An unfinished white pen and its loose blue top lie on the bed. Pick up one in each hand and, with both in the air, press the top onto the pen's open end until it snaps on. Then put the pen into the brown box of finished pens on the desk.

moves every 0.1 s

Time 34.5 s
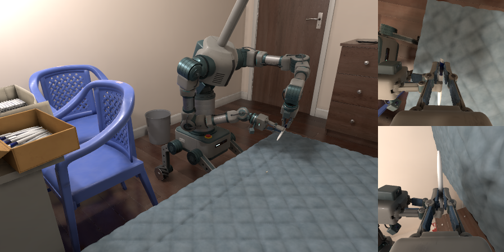C523 R617638561580519443499595531009e498644610 L627633569510590543584515448012e651563617

L498498501
hold
L499498500
L499499499
hold
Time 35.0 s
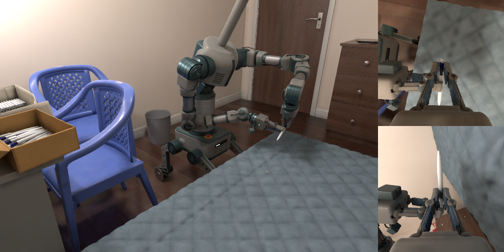C523 R617638561580519443499595531009e498644610 L627633569510590543584516448012e651563616

L499500499
L499499500
hold
hold
L498499499
L497500498
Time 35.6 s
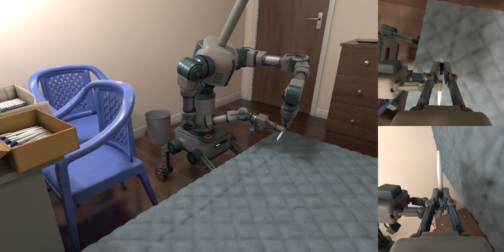C523 R617638561580519443499595531009e498644610 L627633568510590543584515448012e650563616

L496500497
L496500497
L496501496
L495501495
L494501495
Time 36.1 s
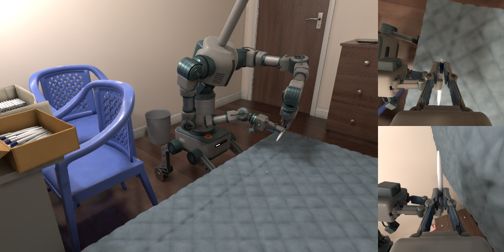C523 R617639560579520442498595530009e498644610 L626634566511589544584515448012e649564614

L493501494
L492501493
L492501493
L493501494
L493501495
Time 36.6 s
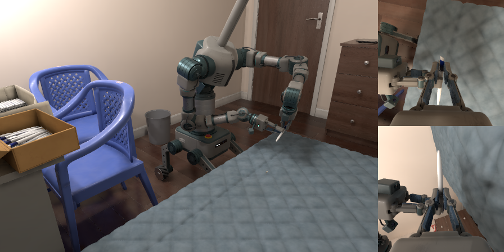C523 R616639560579520442498595530009e498644610 L625634565512589545584515448012e647565612

hold
L494500496
hold
hold
L499498502
L503497507
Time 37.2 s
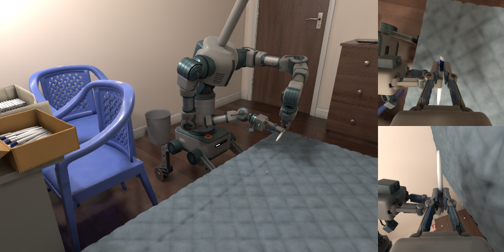C523 R617639560579520442498595530009e498644610 L625634566511589544584515448012e647565612

L504497507
L503498505
L501498503
hold
L500499502
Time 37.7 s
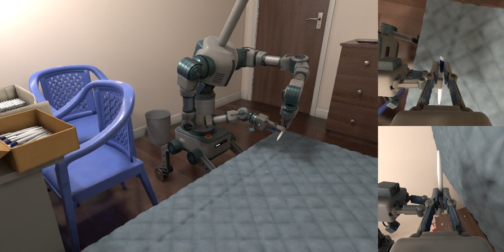C523 R617638561580519443499595531009e498644610 L626633567510590543584515448012e650564615

hold
hold
L498500499
L497500498
L497500498
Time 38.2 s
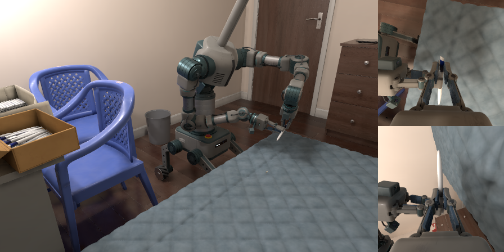C523 R617638561580520443498595531009e498644610 L626633567510590543584515448012e649564614

L498500499500500500510
L499500500500500500509
hold
hold
L499498501
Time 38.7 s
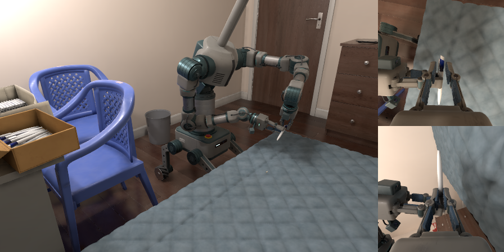C523 R617638561580519443499595531009e498644610 L625634566510590543584515448021e649564614

L500500503
L502502505
L503503506
L502502505
L501501503
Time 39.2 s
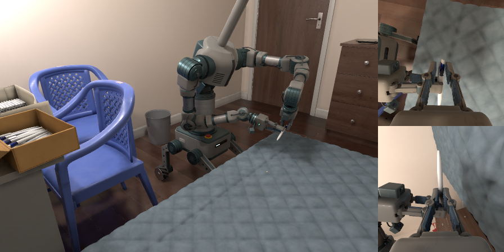C523 R617638561580519443499595531009e498644610 L626636569510590543584515448021e650565616

hold
hold
hold
hold
hold
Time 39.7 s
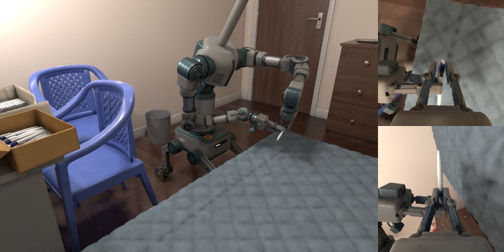C523 R617638561580519443499595531009e498644610 L627636569510590543584516448021e650565616

hold
hold
hold
hold
hold
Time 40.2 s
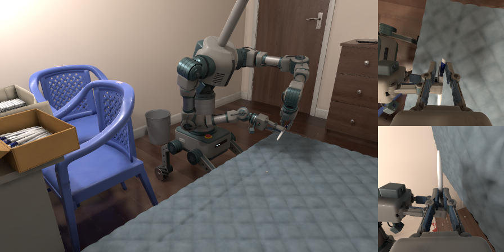C523 R617638561580519443499595531009e498644610 L627636569510590543584515448021e650565616

hold
hold
hold
L500498501494499504500
L500499502487497509500
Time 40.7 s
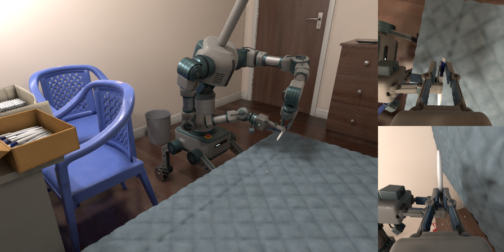C523 R617638561580519443499595531009e498644610 L627636569506592538584515448021e652565618

L501499503485497511500
L501499502486497510500
L500498501491498506500
hold
L499499500500500501500
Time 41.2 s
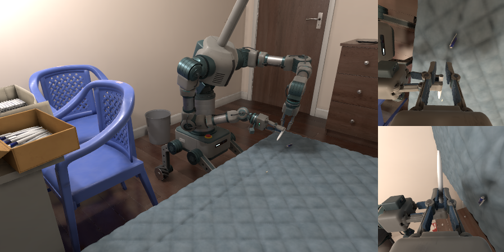C523 R617638561580519443499595531009e498644610 L627636570495598521584516448021e659567630

hold
hold
L500498500500500500479
hold
hold
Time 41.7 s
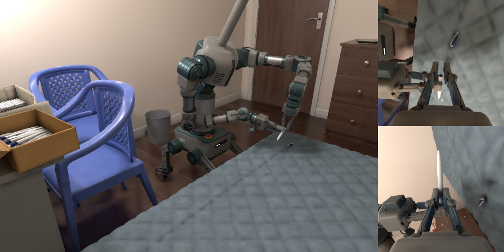C523 R617638561580519443499595531009e498644610 L627636569494598521584516448004e659567630

hold
hold
hold
L504495507500499499530
R499499500500499500500 L510491512500497499540e507493513
R497499502500494500500 L515491512500489500500
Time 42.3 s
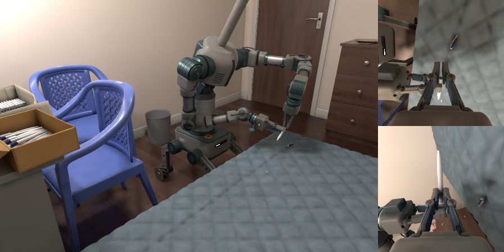C523 R617638561580519444499595531009e498644609 L629635572495598521585516450012e660565633

R494501504500489501500 L516494508500480500500
R492503506501486501500 L515498504500474500500
R492502506501485501500e476505448 L514499502500471500500
R493502507501483502500 L513500501500469500500
R494504508501482502500 L512501500499469499500
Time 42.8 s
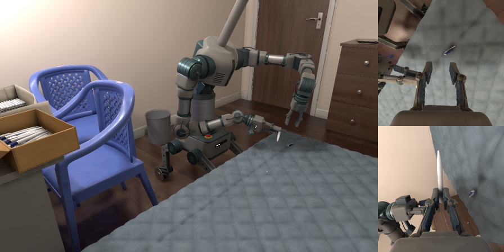C523 R614640564591522466489595530009e487647587 L637634575485598516599516495040e664566642

R494504509501482503500 L511502501499469499500
R495504509500483504500 L510502501499469499500
R497504510500482504500e494486439 L509502501499469499500e503501511
R498505510501482505500e498482437 L508503501500469498500
R499505510501482506500e504479439 L506503501500469498500
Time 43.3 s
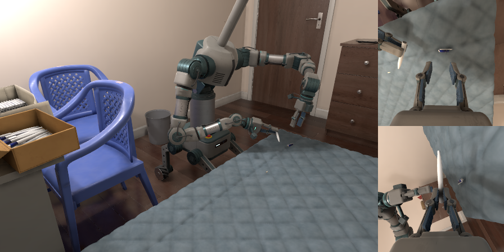C523 R611643570596529496473593525009e483641557 L643636575482598505585513551040e666566650

R500505511500481506500e509476442 L505505501500469498500
R501505511500481507500e514473444 L503505501500469497500
R502506511500481508500e520470446 L501505501500469497500
R504506512499481508500e526468449 L500506501500468497500
R505506512498481509500 L499507502501468497500
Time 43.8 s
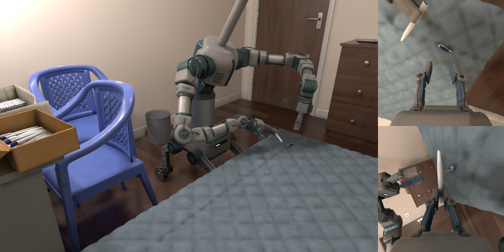C523 R612647576587540527455589512009e492628530 L645640576487599495543510590040e666567655

R507505512497481509500 L498508502502469497500
R507505512496480510500 L496508502502469497500
R508506513495480510500 L494508502503469497500
R509506512495480510500 L493508502503469497500
R510506512494481511500 L492509502504469497500
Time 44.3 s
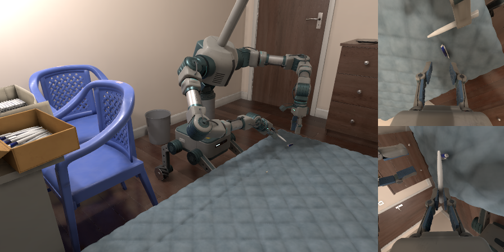C523 R616651583565556551441580487009e513609514 L643645577496600495486504599040e666569653

R510505512493481511500 L492509503504470498500e496505487
R508503511494484508500 L493507502503475498500
R505501508496489506500e528485501 L495504501502482498500
R502501504498494503500 L497501501502491499500
R500499501499498501500
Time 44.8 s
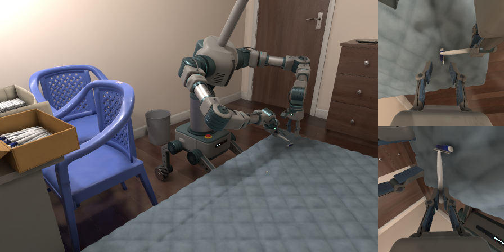C523 R620654587544568558438570465009e531598513 L640649577500600500449500586040e665571649

R499498501
L499498500
L499499500499500500484
R499500501 L498502500
R499502501 L498505501
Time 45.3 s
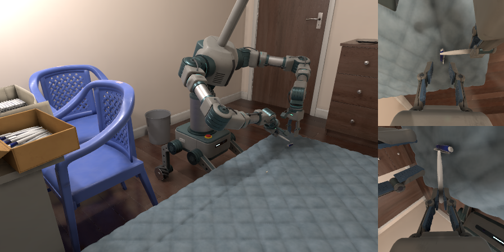C523 R619654587544569558438570464009e531598513 L640650577500600499449501586029e665571649

R499504502 L497508500
R499505502500501500500 L496509500500501500500
R499506501 L496510500
R499506501 L496510500
R499504501 L496509500
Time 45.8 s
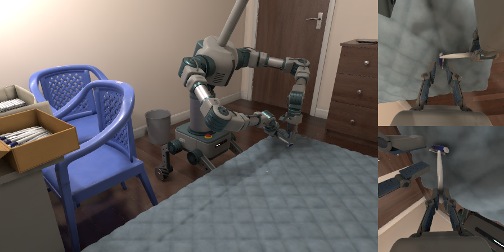C523 R619658588544569558437570465009e531601514 L638656577500600500450500586024e664575648

R499502501 L497506500
R499501501 L499502500
hold
hold
hold
R499499500 L499501501
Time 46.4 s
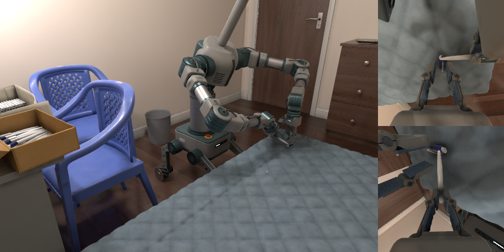C523 R619659588544569558437570465009e531601515 L637658577500600499450500586024e664576647

R499500500 L499503501
R499502500 L499504501
R499503500 L499505500
R499503500 L499506500
R499503500 L499505500
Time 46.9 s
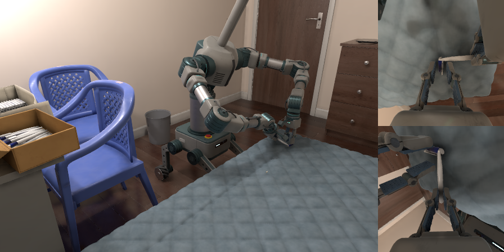C523 R619661588544569558438570465009e530602515 L637661577500600500450500586024e663578647

L499505500
R499502501 L500506500
L500507501
R499500501500500500500 L499507501e498503495
L499505500
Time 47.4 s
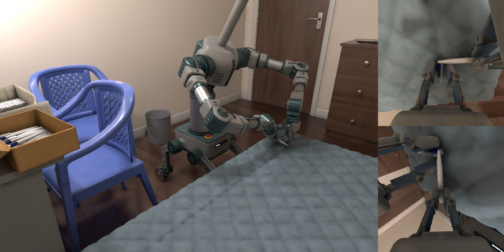C523 R619662588545569557438570465009e530603515 L637665577500600500450500586024e663580646

L500504500
hold
hold
hold
L500502499
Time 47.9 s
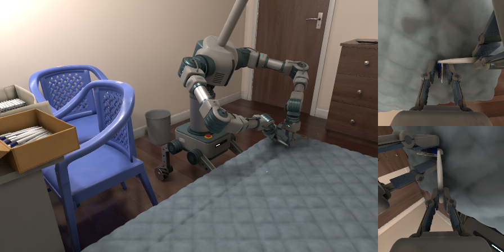C523 R619662588545569557438570465009e530603515 L637665577500600500450500586025e663579646

L500501498500500500490
L500501498499500500490
L500501499499500500478
hold
hold
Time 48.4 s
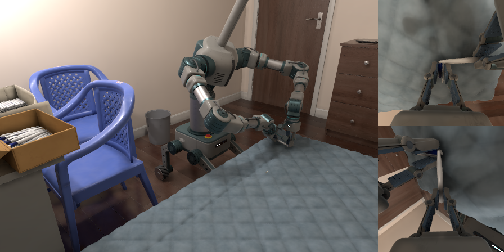C523 R619662588545569557438570465009e530603515 L637665576500600500450500586013e663579645

hold
hold
hold
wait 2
R496494502 L500498500
R492488503 L500495500
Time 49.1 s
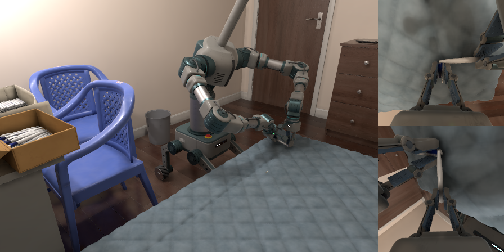C523 R618661588544569558438570465009e530603515 L637665576500600500450500586013e663579645

R487481503500501500500e492491493 L501485501500502500500
R482478502500502500500e488489491 L502476502500504500500
R482479498500504500500 L504473502500508500500
R484483494501506500500 L505477502500513500500
R489487490501508499500 L506481501500518500500
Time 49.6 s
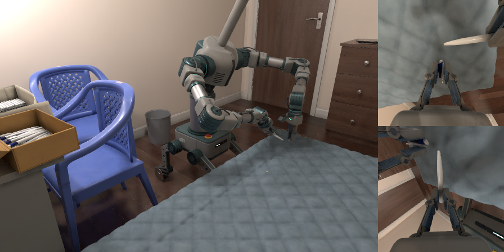C523 R611652586548569555435570469009e522599510 L640655577500600499461501592013e665574648

R492491488501510499500 L505485501500522501500
R494493487501512499500 L505487500500525501500
R496494487500512498500 L505489501499525501500
R496494488500512497500 L505489501499525501500e501493501
R496494489501513497500 L504489501500525501500
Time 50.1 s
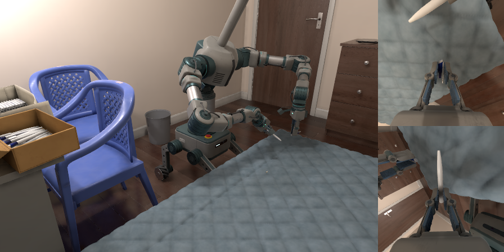C523 R608648579560567544432572483009e511602510 L643648577498600499505501600013e666569651

R497494489501513497500 L503489500500525502500
R497495490501512497500 L502490500500525503500
R498495490500513496500 L502490500500525503500
R498495491500513495500 L501490501500525503500
R499495491500513495500e487514510 L500491501500525503500
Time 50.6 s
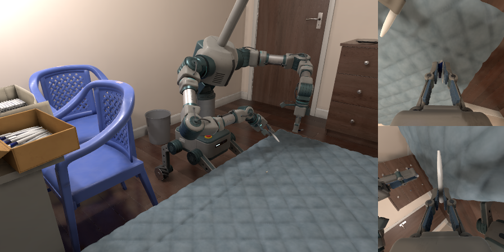C523 R607646573573562529435576501009e502610514 L644643578492600501550503587013e666567652

R499495491500513495500e489514511 L499491501501525503500
R500495491500513494500e490517513 L498492500502525503500
R501495492499513494500 L496492500502525504500
R502495492499513494500 L495493501503525504500e497498488
R502495492499513493500 L496492501503524503500e496497486
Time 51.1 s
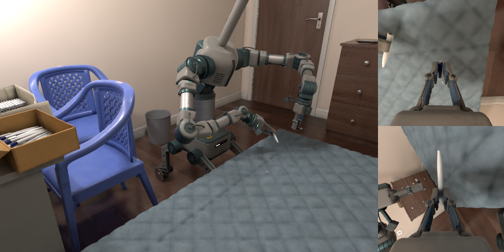C523 R608644568583555511444582515009e496619520 L643640577487599509584506554013e665566648

R503495493498513493500 L494493500504524503500e495499485
R504495493498513493500 L493494500504525504500e494500483
R504494493498513492500 L492495501505525503500
R504494494497513492500e498525532 L492494501506524502500
R505495494496514492500e499529540 L491494501506524502500
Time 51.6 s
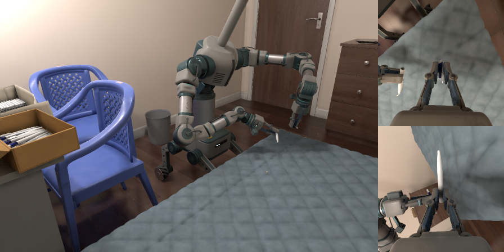C523 R611642564590543489461589524009e493630533 L639637577488597523599509512013e663564640

R505495494496514492500e500529544 L491495500506524502500
R505495495496514492500e501526546 L490495500507524501500
R505495495495514491500e504521544 L490495501508524500500
R506494495494513491500e506519545 L490495501508524500500
R506495496494513492500e507517548 L490496500507523500500
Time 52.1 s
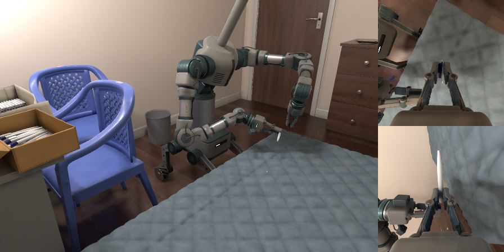C523 R614639560589527463482595525009e492643556 L635635577500592539594514469013e658563629

R505496496495511494500e507512543 L492496500506519499500
R504496498496507495500e506507532 L494496500505514499500
R502498500498504497500e504504517 L496498500502507500500
hold
L499498501500500500500
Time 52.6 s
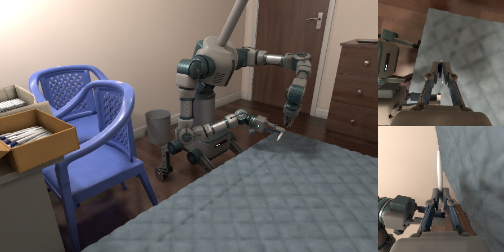C523 R616639559585518451492597522009e494646571 L632634577509589544585516450013e655562623

L499498501
hold
hold
L497499497501501499500
L494499493502501499500
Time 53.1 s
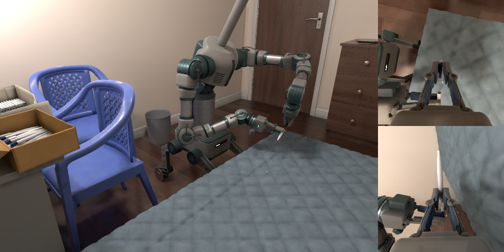C523 R616639559585518451492597522009e494646571 L631634575510588546585516450013e655563622

L492499490502501498500
L492499489502501498500
L493499490502501498500
L494499493502501498500e489497487
Le493496492
